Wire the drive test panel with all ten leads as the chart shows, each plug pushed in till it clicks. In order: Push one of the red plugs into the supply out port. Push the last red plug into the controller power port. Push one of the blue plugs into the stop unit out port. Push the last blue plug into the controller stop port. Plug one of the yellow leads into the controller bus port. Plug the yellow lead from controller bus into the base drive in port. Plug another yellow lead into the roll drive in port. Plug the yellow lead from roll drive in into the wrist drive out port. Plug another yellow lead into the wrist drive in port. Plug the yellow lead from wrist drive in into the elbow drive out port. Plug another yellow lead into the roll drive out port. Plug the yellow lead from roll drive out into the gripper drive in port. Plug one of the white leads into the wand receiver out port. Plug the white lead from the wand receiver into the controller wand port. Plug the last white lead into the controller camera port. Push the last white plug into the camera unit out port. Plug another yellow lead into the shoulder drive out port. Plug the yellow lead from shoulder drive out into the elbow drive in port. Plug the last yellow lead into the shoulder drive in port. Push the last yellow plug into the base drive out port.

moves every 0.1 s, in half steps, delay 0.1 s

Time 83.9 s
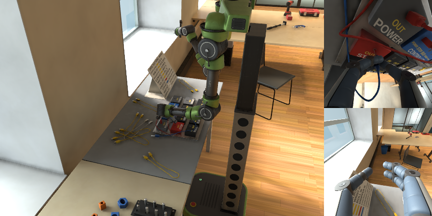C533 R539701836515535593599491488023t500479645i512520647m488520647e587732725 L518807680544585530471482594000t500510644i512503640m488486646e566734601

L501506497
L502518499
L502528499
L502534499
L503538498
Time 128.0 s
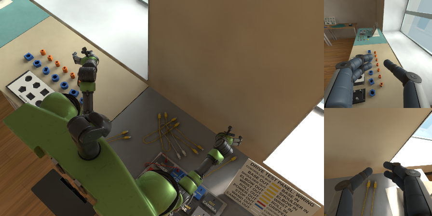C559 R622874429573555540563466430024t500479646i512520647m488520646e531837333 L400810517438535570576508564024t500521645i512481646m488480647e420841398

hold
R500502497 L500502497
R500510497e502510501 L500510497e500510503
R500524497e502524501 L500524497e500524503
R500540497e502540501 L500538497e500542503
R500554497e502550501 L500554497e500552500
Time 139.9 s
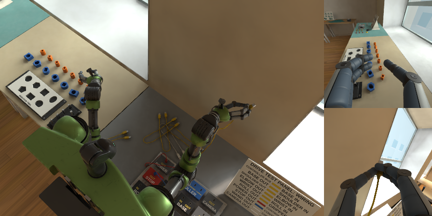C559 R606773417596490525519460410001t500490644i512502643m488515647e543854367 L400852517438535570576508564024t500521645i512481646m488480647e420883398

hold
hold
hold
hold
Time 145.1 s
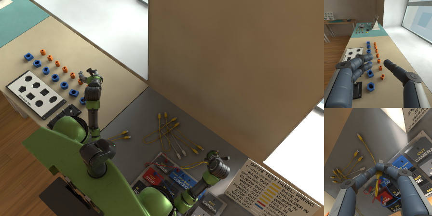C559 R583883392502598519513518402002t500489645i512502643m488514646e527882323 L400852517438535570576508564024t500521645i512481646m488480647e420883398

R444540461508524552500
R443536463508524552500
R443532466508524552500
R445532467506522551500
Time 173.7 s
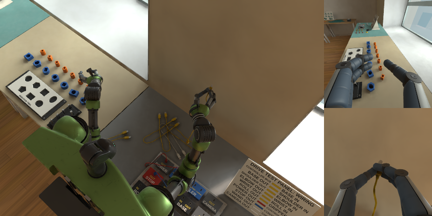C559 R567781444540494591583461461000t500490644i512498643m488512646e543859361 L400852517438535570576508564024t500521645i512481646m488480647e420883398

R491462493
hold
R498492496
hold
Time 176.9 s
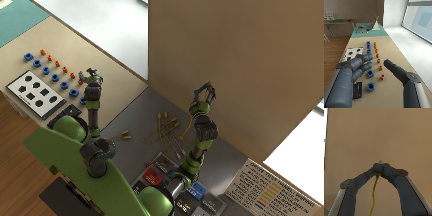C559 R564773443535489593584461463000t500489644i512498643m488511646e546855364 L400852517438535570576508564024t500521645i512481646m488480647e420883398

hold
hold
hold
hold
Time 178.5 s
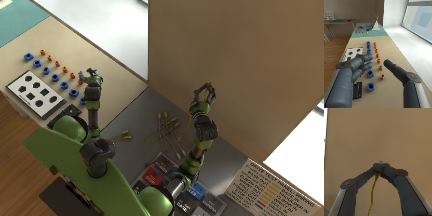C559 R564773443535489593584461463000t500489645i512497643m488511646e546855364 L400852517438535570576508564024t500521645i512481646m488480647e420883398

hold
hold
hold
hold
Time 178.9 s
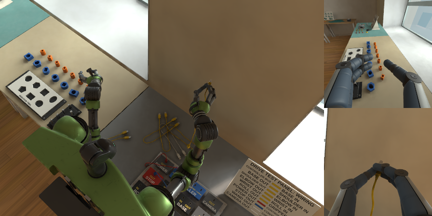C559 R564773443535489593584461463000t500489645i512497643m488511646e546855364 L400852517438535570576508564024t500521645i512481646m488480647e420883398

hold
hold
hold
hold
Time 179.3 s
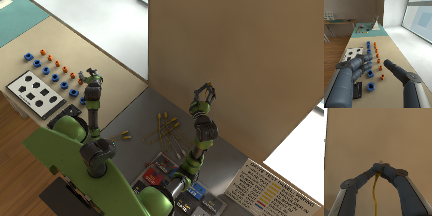C559 R564773443535489593584461463000t500489645i512497643m488511646e546855364 L400852517438535570576508564024t500521645i512481646m488480647e420883398

hold
hold
hold
hold
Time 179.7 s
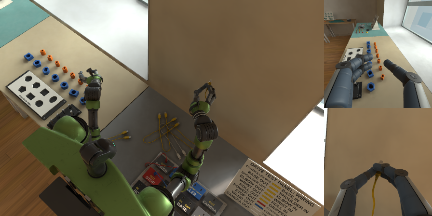C559 R564773443535489593584461463000t500489645i512497643m488511646e546855364 L400852517438535570576508564024t500521645i512481646m488480647e420883398

R500492497e501492498 L500490497e500492503
R501480496e501480498 L500478497e500480503
R501464496e501464498 L500462497e500464503
R501448496e502450501 L500448497e500452503
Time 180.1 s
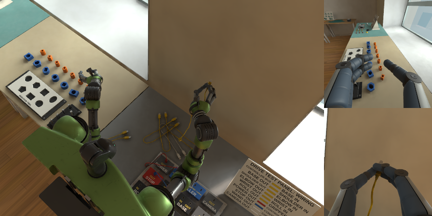C559 R564772443535489593584461464000t500489645i512497643m488511646e546854365 L400851517438535570576508564024t500521645i512481646m488480647e420882398

R500434497e505436506 L500434497e501444508
R500430497e505434506 L500430497e501442508
R500434497e504436505 L500434497e501442508
R498440496e502440501 L500438497e501442506
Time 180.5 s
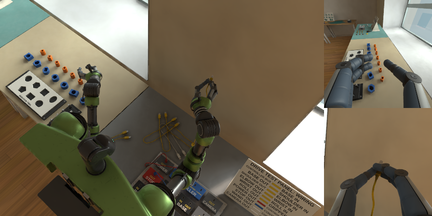C559 R564763443535489593584461463000t500489645i512497643m488511646e546845365 L400842517438535570576508564024t500521645i512481646m488480647e420874399

R499442494e502442501 L500440497e500442503
R499440494e500442500 L500440497e500442503
R501444496e500444497 L500442497e500442500
R500440497e501442498 L500440497e502442501
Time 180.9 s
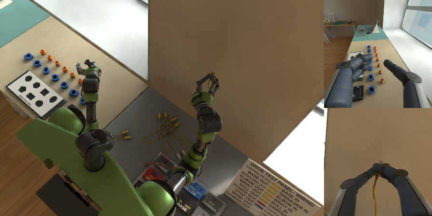C559 R564754443535489593584461464000t500489645i512497643m488511646e547836366 L400833517438535570576508564024t500521645i512481646m488480647e420865399

R500442497e501444498 L500442497e500442500
R500440497e502442501 L501440496e502442501
R498442496e501444498 L501442496e502442501
R499442494e501444498 L499442494e502442501
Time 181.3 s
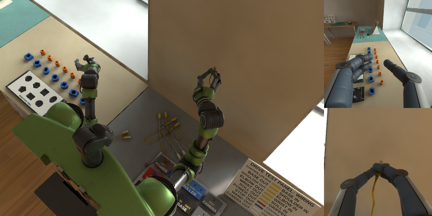C559 R564745443535489593584461464000t500489645i512497643m488511646e547827365 L400824517438535570576508564024t500521645i512481646m488480647e420856399

R499442494e501444498 L498442496e502442501
R501448496e498448496 L498448496e501444498
R501458496e495456491 L500458497e501448493
L500474497
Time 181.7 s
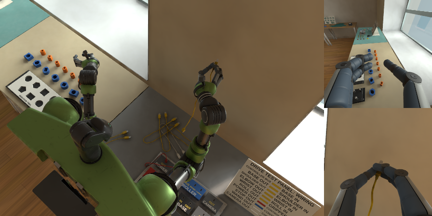C559 R564736443535489593584461464000t500489645i512497643m488511646e547818365 L400815517438535570576508564024t500521645i512481646m488480647e420847399

hold
hold
R500496497
hold
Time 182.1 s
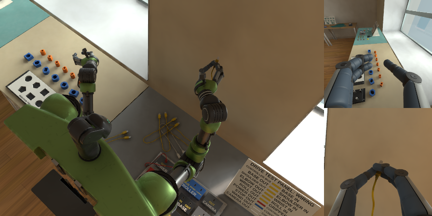C559 R564733443535489593584460463000t500489645i512497643m488511646e546815364 L400812517438535570576508564024t500521645i512481646m488480647e420843398

hold
hold
hold
hold
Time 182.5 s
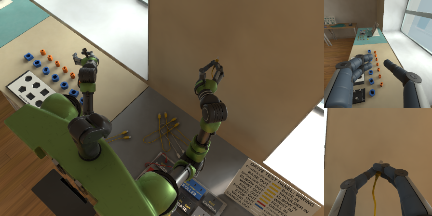C559 R564733443535489593584461464000t500489645i512497643m488511646e546815364 L400812517438535570576508564024t500521645i512481646m488480647e420843398

hold
hold
hold
hold
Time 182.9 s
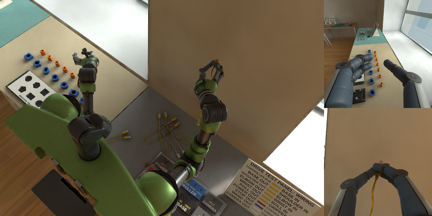C559 R564733443535489593584461463000t500489645i512497643m488511646e546815364 L400812517438535570576508564024t500521645i512481646m488480647e420843398

hold
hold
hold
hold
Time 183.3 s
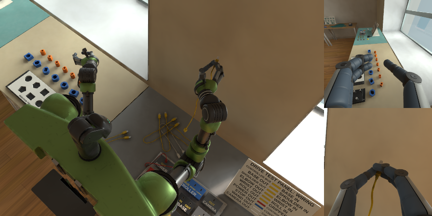C559 R564733443535489593584461463000t500489645i512497643m488511646e546815364 L400812517438535570576508564024t500521645i512481646m488480647e420843398

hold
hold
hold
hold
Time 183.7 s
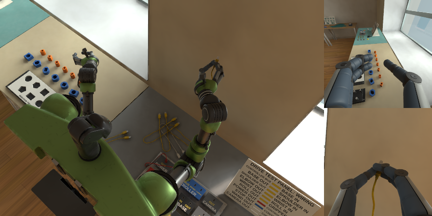C559 R564733443535489593584461463000t500489645i512497643m488511646e546815364 L400812517438535570576508564024t500521645i512481646m488480647e420843398

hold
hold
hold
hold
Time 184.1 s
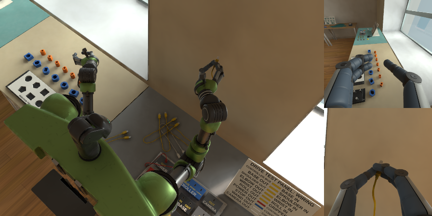C559 R564733443535489593584461463000t500489645i512497643m488511646e546815364 L400812517438535570576508564024t500521645i512481646m488480647e420843398

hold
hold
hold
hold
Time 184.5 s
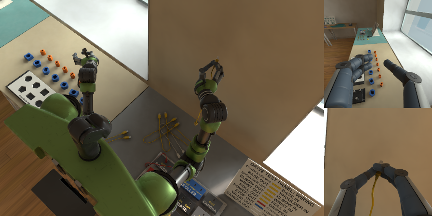C559 R564733443535489593584461463000t500489645i512497643m488511646e546815364 L400812517438535570576508564024t500521645i512481646m488480647e420843398

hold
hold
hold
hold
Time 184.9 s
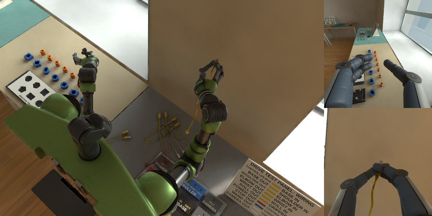C559 R564733443535489593584461463000t500489645i512497643m488511646e546815364 L400812517438535570576508564024t500521645i512481646m488480647e420843398

Rt500510496m500486494
hold
hold
hold
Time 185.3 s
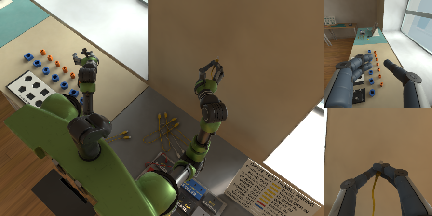C559 R564733443535489593584461463000t500489645i512497643m488511646e546815364 L400812517438535570576508564024t500521645i512481646m488480647e420843398

hold
hold
hold
hold
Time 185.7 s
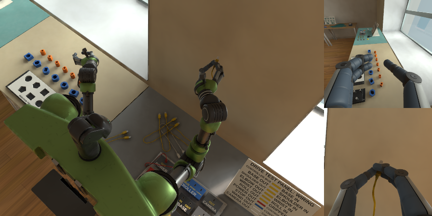C559 R564733443535489593584461463000t500489645i512497643m488511646e546815364 L400812517438535570576508564024t500521645i512481646m488480647e420843398

hold
R504498495500500497500
R508500496502502491500
R517500498501506483500
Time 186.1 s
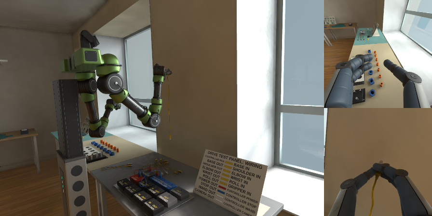C506 R518472646555489583574460446000t500489645i512497643m488511646e482554574 L374551755455535582589508545024t500521645i512481646m488480647e367582634

R523502493495508473500
R530504492492512465500
R533506491489514457500
R535508492486514454500
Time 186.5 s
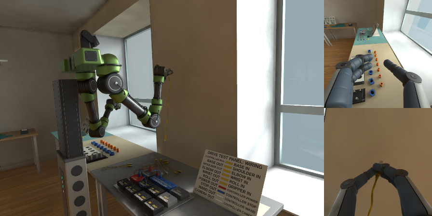C506 R521472645557484581567451444000t500489645i512497643m488511646e482554573 L374551755455535582589508545024t500521645i512481646m488480647e367582634

R533510491484514453500
R533514491483512452500
R530516492480512453500
R528518491478512452500
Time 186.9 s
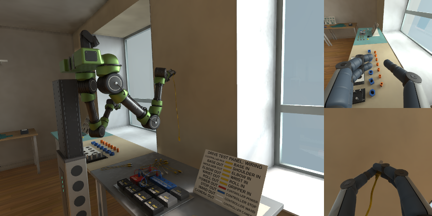C506 R527474644557476578547432444000t500489645i512497643m488511646e481556571 L374551755455535582589508545024t500521645i512481646m488480647e367582634

R526520492477510454500
R526522492475510455500
R523524493475508455500
R523526493472508456500
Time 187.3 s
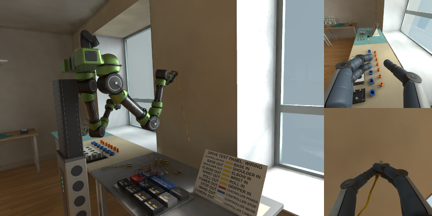C506 R531477644555471578525416452000t500489645i512497643m488511646e480558570 L374551755455535582589508545024t500521645i512481646m488480647e367582634

R521530492471508458500
R521534492468506459500
R521538492467506458500
R519540491464504459500
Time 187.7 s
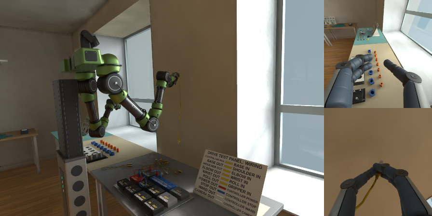C506 R535482643551471581502406465000t500489645i512497643m488511646e479560568 L374551755455535582589508545024t500521645i512481646m488480647e367582634

R519542491463504461500
R518544491462502463500
R518548491462502463500
R518550489460500464500
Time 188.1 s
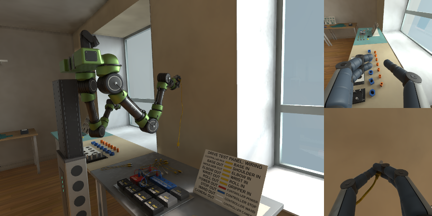C506 R538488643547476585480403484000t500489645i512497643m488511646e478561567 L374551755455535582589508545024t500521645i512481646m488480647e367582634

R518552489457500465500
R518554486456500466500
R517558483455500468500t500511495i500497499
R517560482454498470500t500510496i500498499
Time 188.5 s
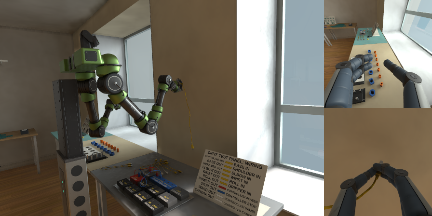C506 R541497642543487589462408505000t500489645i512497643m488511646e477563565 L374551755455535582589508545024t500521645i512481646m488480647e367582634

R516562479454498472500
R517562477453496474500
R516564474452496475500
R518566471449496476500
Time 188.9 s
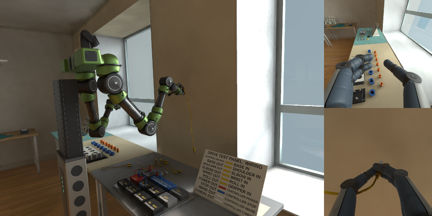C506 R544507639541503591447419527000t500489645i512497643m488511646e476564564 L374551755455535582589508545024t500521645i512481646m488480647e367582634

R517570468449494476500
R515570463448494478500
R514570460448494480500t500513493i500497498m500488495
R514568456447494482500t500512494i500498499m500489496
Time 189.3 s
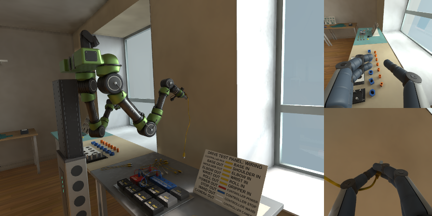C506 R547519635540523589437437545000t500489645i512497643m488511646e475566562 L374551755455535582589508545024t500521645i512481646m488480647e367582634

R513570453446492484500t500513494i500497499m500488496
R513568449445492485500t500511495i500498499m500488496
R512568446446492488500
R512566442445492490500
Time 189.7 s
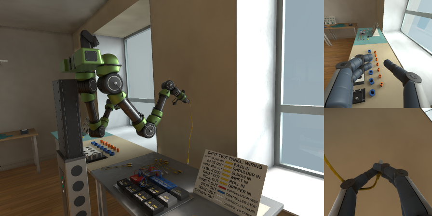C506 R549530628539544581429458557000t500491644i512498644m488513647e474567560 L374551755455535582589508545024t500521645i512481646m488480647e367582634

R509566438442492491500
R507564433442492493500
R505560432443490495500t500512495i500496498m500486495
R502556428442490497500t500510496i500497499m500487495
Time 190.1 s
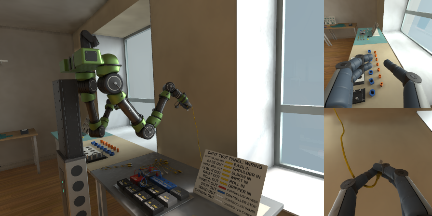C506 R551541618539564566425481563000t500491644i512498643m488513647e472569559 L374551755455535582589508545024t500521645i512481646m488480647e367582634

R501554426443490500500
R499554422443492500500
R496554423446492502500
R486562430453492502500
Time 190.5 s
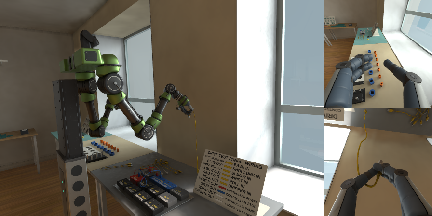C506 R551551607536581545421501562000t500491644i512498644m488513647e471570557 L374551755455535582589508545024t500521645i512481646m488480647e367582634

R480566440462494502500
R479552459473496501500
hold
R492512489
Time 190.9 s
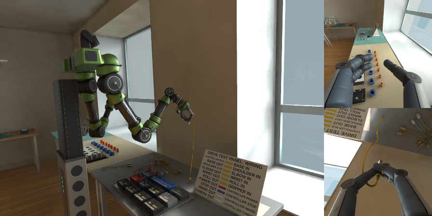C506 R549561597534590527419514557000t500491644i512498644m488513647e467573554 L374551755455535582589508545024t500521645i512481646m488480647e367582634

hold
hold
hold
hold
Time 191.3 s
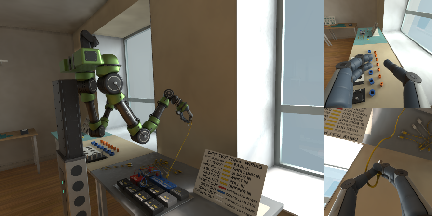C506 R548562596534591524419515556000t500491644i512498644m488513647e465574553 L374551755455535582589508545024t500521645i512481646m488480647e367582634

R478534490498498499500
R457572482
R436604477499496497500
R426614474
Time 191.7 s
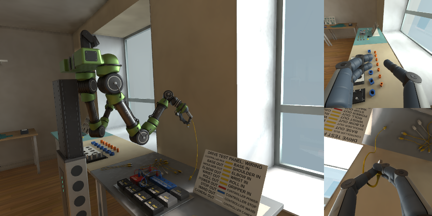C506 R546567595534591524419516556000t500491644i512498644m488513647e462576551 L374552755455535582589508545024t500521645i512481646m488480647e367582634

R422618477503498495500
R420620483504498495500
R422622488505500494500
R424622493506500492500
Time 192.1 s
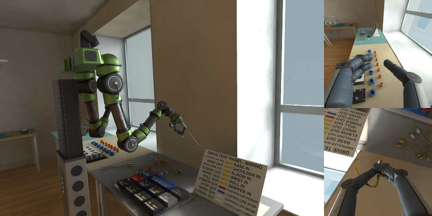C506 R535585592536590525418517555000t500491644i512498644m488513647e445583539 L374551755455535582589508545024t500521645i512481646m488480647e367582634

R424622493506500492500
R420622492505496489500
R416620487507494490500
R411618483507492490500
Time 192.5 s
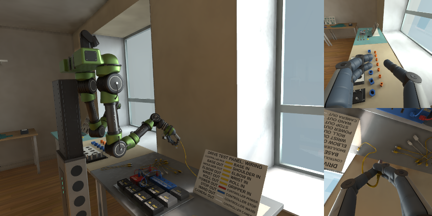C506 R523604591540587527419520555000t500491644i512498644m488513647e430585525 L374551755455535582589508545024t500521645i512481646m488480647e368582634

R408614475508490493500
R408610470507488494500
R415610469507486494500
R429610473506488496500
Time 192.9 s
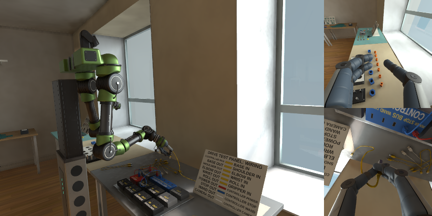C506 R509622589543584532418522552000t500491644i512498644m488513647e419583510 L374551755455535582589508545024t500521645i512481646m488480647e368582634

R448614478505490498500
R466616484
R480610491
R488598492t500512494i500496497m500486494
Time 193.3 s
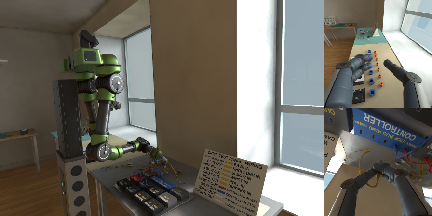C506 R500640585542583537415522548000t500491644i512498644m488513647e415580502 L374551755455535582589508545024t500521645i512481646m488480647e368582634

R492576494
R494554495502498501500t500510496i500497499m500487495
R495532497t500510496i500497499
hold
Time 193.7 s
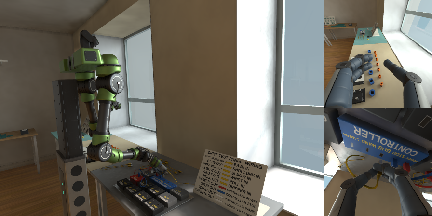C506 R498654585542583538415522548000t500491644i512498643m488513647e416581504 L374552755455535582589508545024t500521645i512481646m488480647e368582634

R499504497500500500500
hold
hold
R500504496499496502500
R501508494501492503500
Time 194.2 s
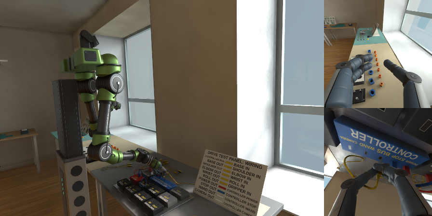C506 R498656584542583538415521547000t500491644i512498644m488513647e416581504 L374551755455535582589508545024t500521645i512481646m488480647e368582634

R502514492503490504500
R503514493504490502500
R504512495502492501500
R504510500
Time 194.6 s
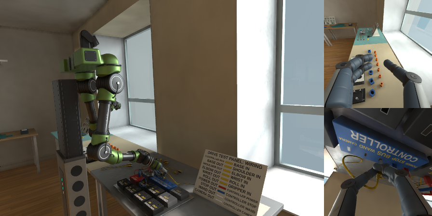C506 R498658584539583541412520544000t500491644i512498644m488513647e415581504 L374551755455535582589508545024t500521645i512481646m488480647e368582634

R505508504
R506508507
R504506506
R504506506
